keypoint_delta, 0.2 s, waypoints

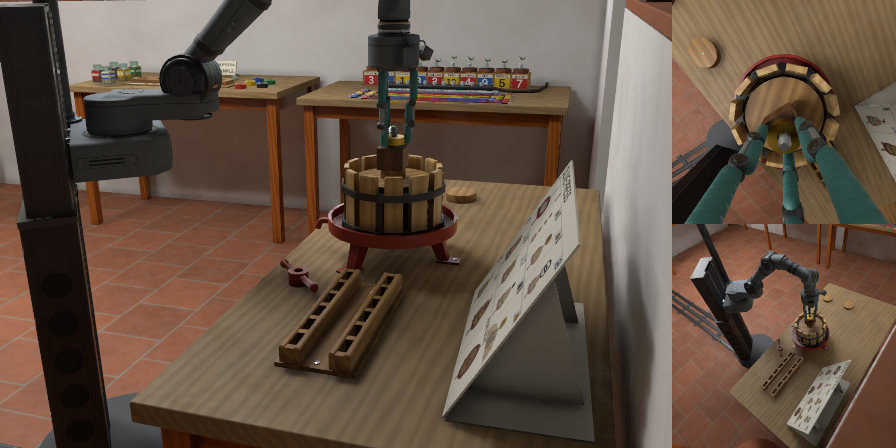R 110 295 1415, 0 100 0, 99 0 -15, 44. Base. Camera 556, -1 32 95, 100 2 0

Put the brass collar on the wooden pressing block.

R499505499511500499492500502 B500500500
